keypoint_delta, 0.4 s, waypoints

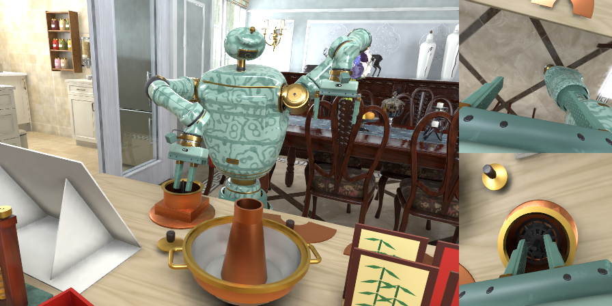R -123 365 880, -13 94 -31, -92 0 40, 30. L 352 164 1028, 0 100 0, -92 0 40, 110. Base. Camera 1234, 1 28 96, 100 -5 0

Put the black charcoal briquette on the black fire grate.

R500483500504500499496500503 L500500500
